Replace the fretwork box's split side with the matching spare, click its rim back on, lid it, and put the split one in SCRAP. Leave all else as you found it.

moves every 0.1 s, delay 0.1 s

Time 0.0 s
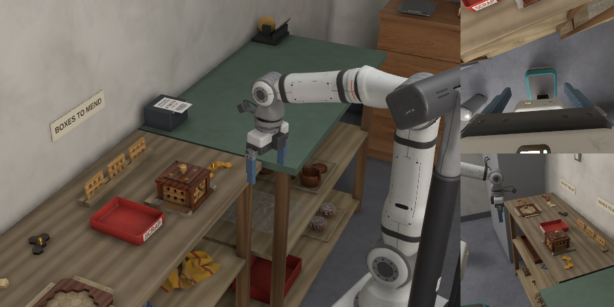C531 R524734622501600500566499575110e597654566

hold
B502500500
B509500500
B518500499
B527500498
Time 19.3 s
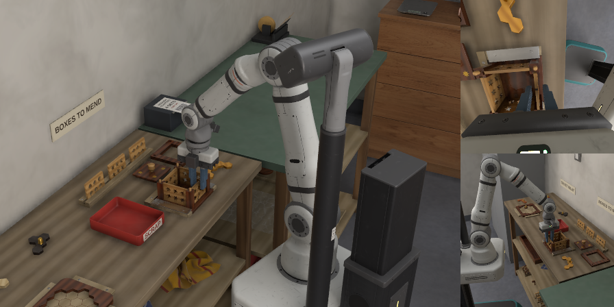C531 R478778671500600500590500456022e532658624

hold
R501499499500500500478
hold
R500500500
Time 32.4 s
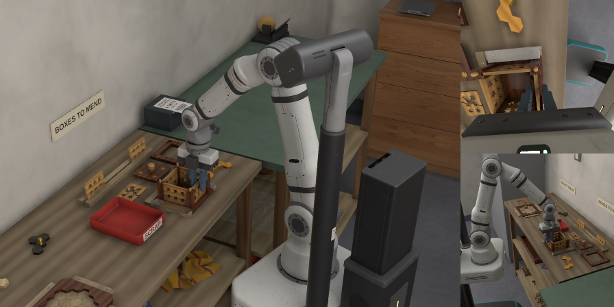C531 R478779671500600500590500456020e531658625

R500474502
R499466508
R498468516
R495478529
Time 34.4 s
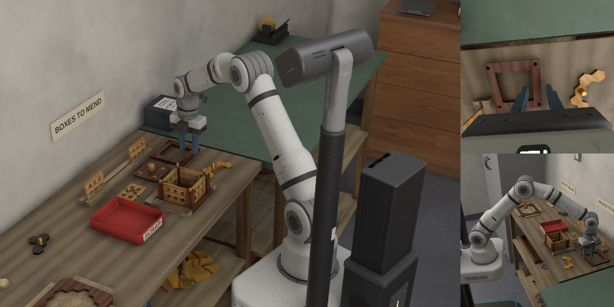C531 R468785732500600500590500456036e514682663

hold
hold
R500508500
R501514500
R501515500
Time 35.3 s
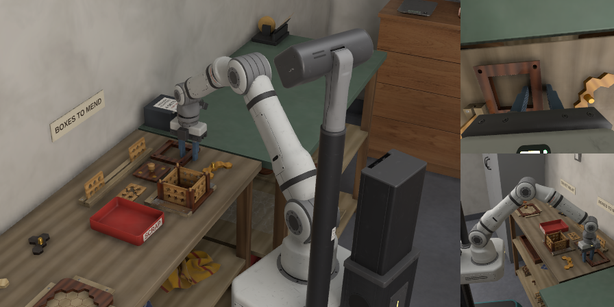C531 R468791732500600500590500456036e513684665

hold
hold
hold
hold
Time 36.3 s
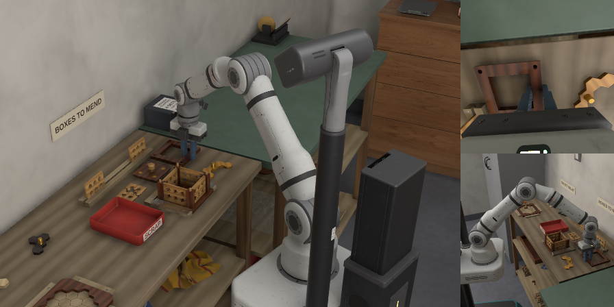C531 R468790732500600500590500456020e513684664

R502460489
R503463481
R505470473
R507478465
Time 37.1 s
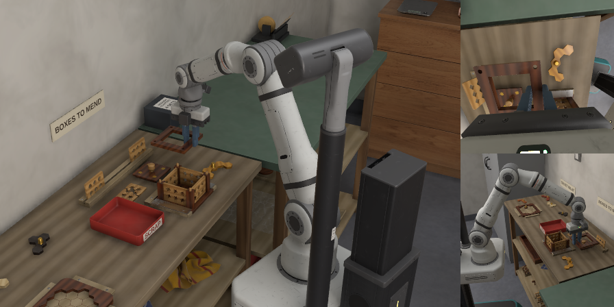C531 R472767709500600500590500456020e525665640

R509494446
R509495446
R509497448
R509501451
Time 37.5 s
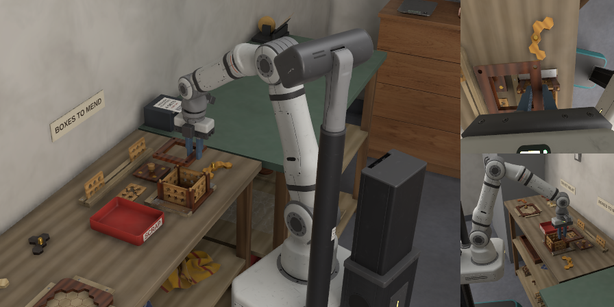C531 R475765689500600501590500456020e531659629

R508506457
R505511472
R502511487
R500507497
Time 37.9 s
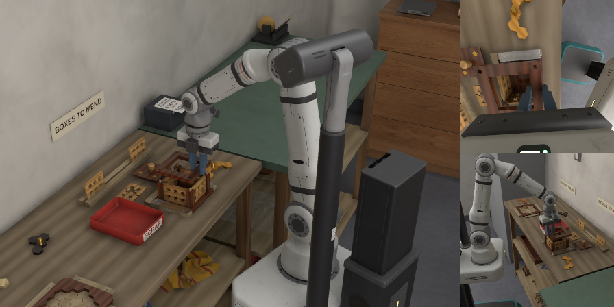C531 R479767672500600501590500456020e537656620

R500503499
hold
hold
hold
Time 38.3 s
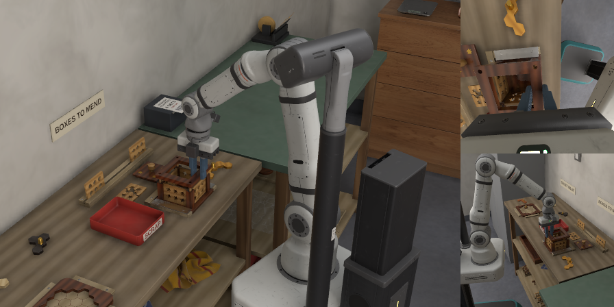C531 R479769671500600500590500456020e536657620

R500501501
R500505501
R500508500
R500508500
R500507500
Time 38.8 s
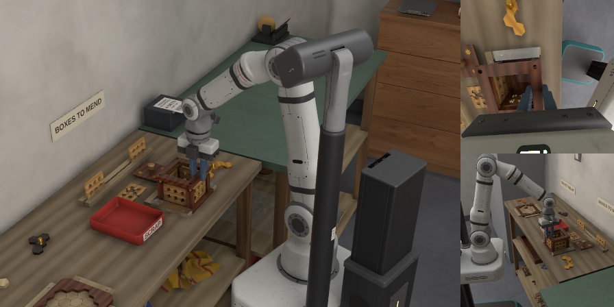C531 R479771671500600500590500456020e536657621

R500505500
hold
hold
hold
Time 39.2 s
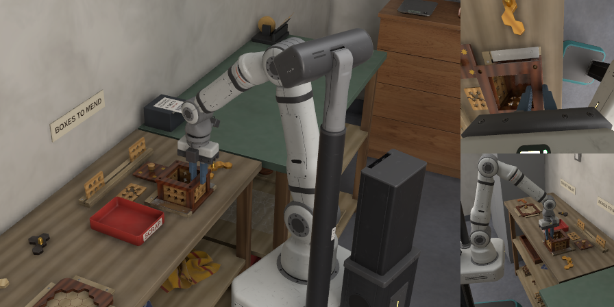C531 R479773671500600500590500456020e535657622

R500500500500500500520
hold
hold
hold
hold
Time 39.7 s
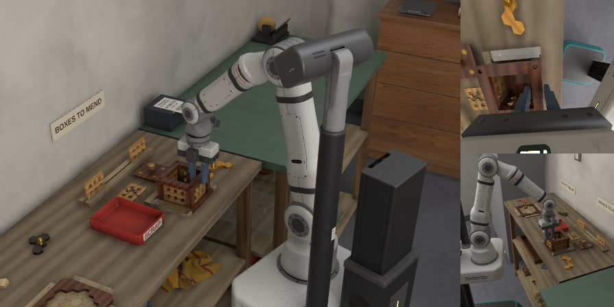C531 R479773671500600500590500456032e534657622

hold
hold
hold
R497490501500500500540
R494481503500500500540
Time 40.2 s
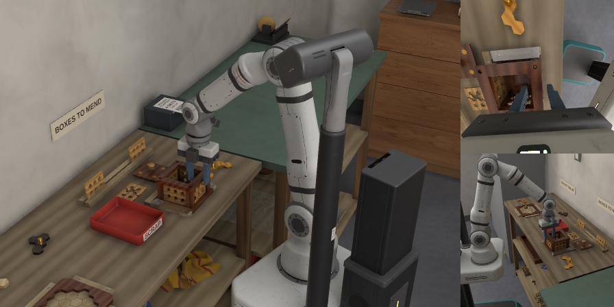C531 R479773671500600500590500456040e534657622

R486482507500500500540
R479492510500500500537
R475503512
R478507510
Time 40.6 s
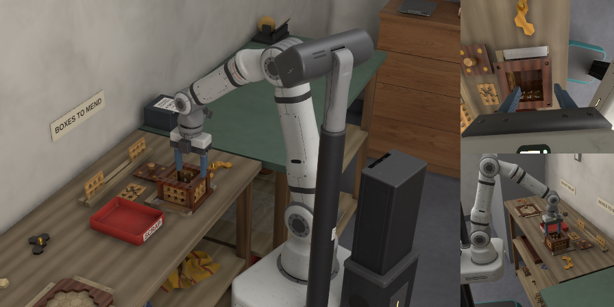C531 R472767674500600500590500456073e533658622

R487506506
hold
hold
hold
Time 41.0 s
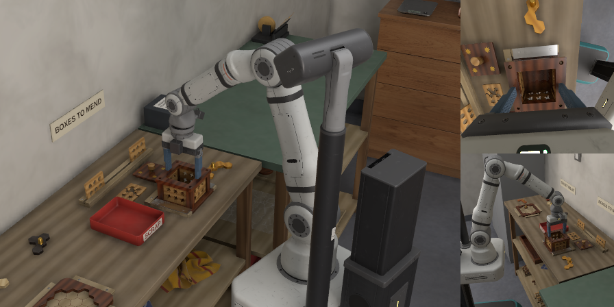C531 R467770677500600500590500456088e528659626

R500504500
R500508500
R500511500
R500512500
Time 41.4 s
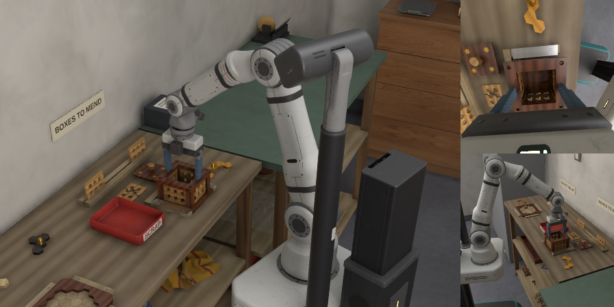C531 R467771677500600500590500456088e528660626

R500513500
hold
hold
R500500500
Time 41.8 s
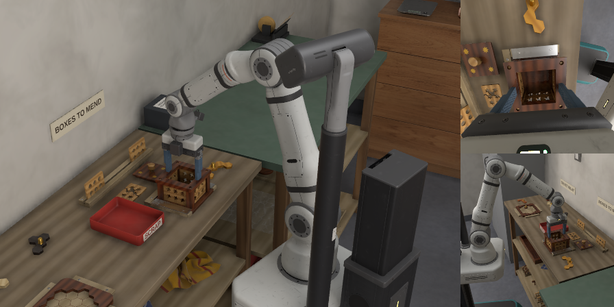C531 R467771677501600500590499456087e527660627

R499487501500500501460
R495478506500500501460
R490476513500500501460
R479489524500500500465
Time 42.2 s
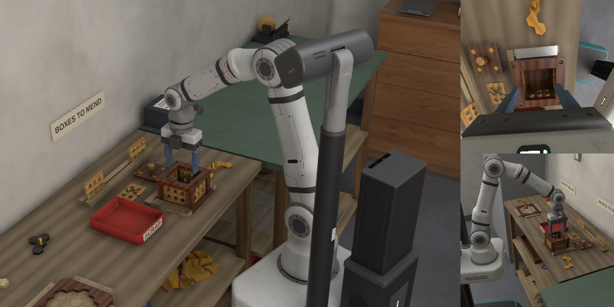C531 R466765678500600500590500456071e528659626

R471500533
R467506539
R466507541
R466508540
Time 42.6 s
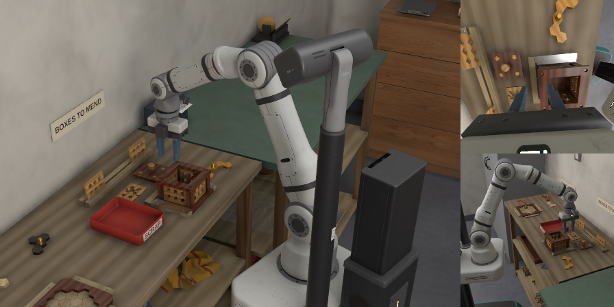C531 R454765692501600499590499456040e520664634

R467509538
R473515531
R481522522
R490527512
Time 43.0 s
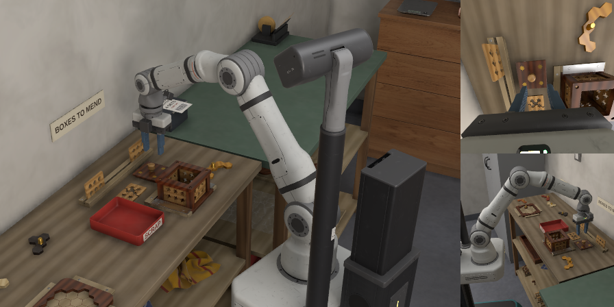C531 R441772707501600499590499456040e505677648

R496525505
R500516501
R501506499
hold
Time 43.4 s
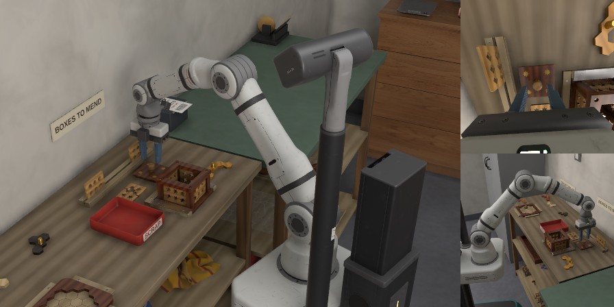C531 R441779708500600500590500456040e503680651

hold
R500510499
R500520499
R500521499
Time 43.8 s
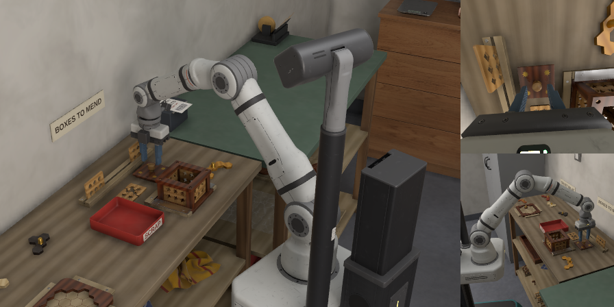C531 R441783708500600500590500456040e502681651

R500514500
hold
hold
R500500500
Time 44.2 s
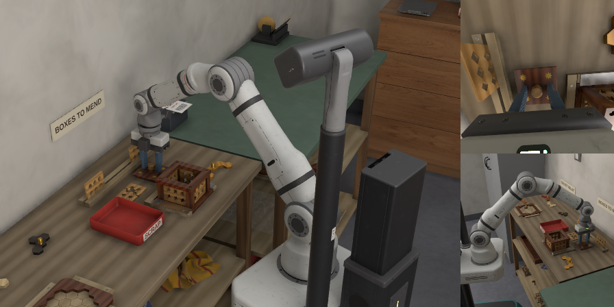C531 R441786708500600500590500456040e501682652

R501500500500500500460
hold
hold
hold
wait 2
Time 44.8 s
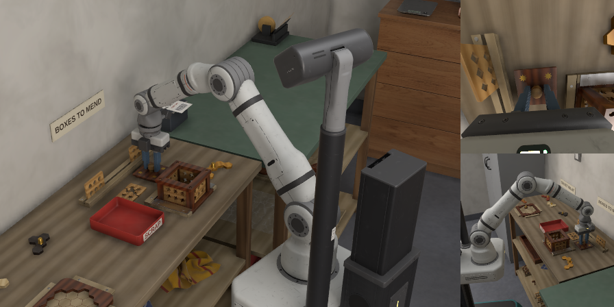C531 R441787708500600500590500456023e501682652

hold
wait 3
R500486499
R500471499
R502459497
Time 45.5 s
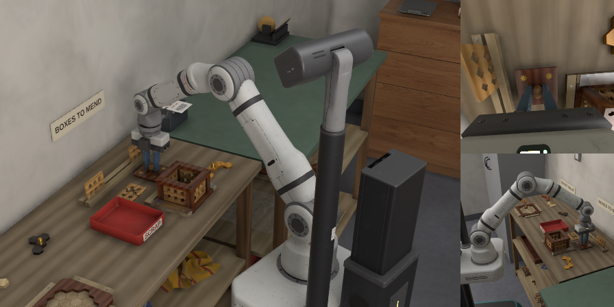C531 R441785708500600500590499456021e502682652

R506457494
R510461488
R516468482
R522479474500500500500
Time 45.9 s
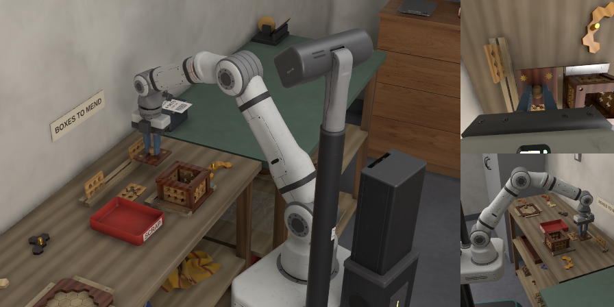C531 R443768705500600500590500456021e507675646

R528487469
R532495463
R535499460
R535502460
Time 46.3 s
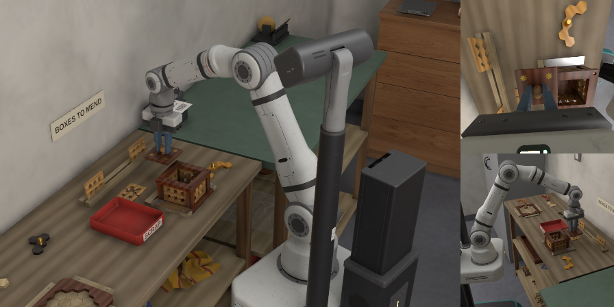C531 R453762693500600500590500456021e518665636

R532502464
R523501473
R514501483
R507500492
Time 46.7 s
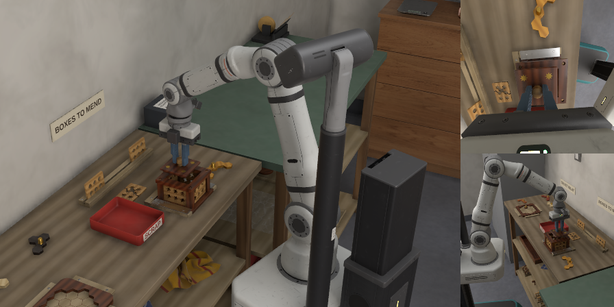C531 R466763679500600500590500456021e529659625

R502500498
hold
hold
hold
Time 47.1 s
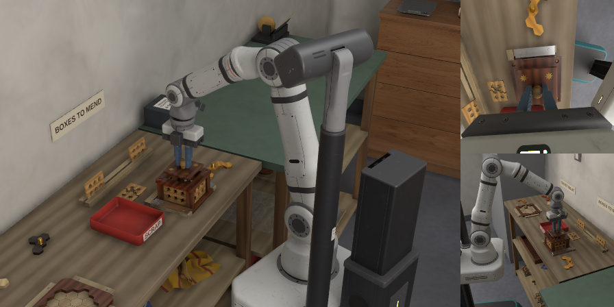C531 R468763677500600500590500456021e531658624

R500500500
R500502500
R500506500
R500509500
R500510500
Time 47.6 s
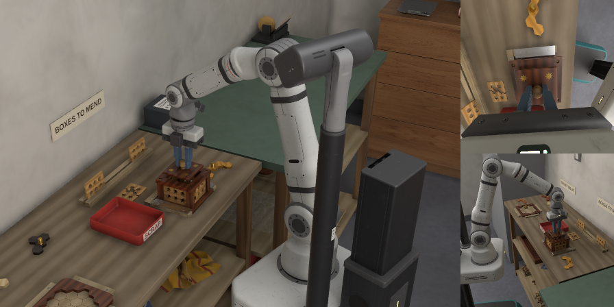C531 R468764677500600500590500456021e530659624

R500509500
R500505500
hold
hold
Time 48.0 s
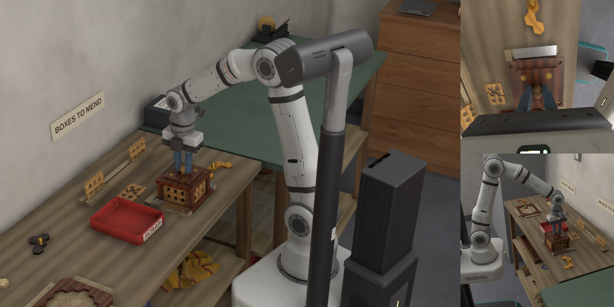C531 R468768677500600500590500456021e529659626

R500501500500500500519
hold
hold
hold
hold
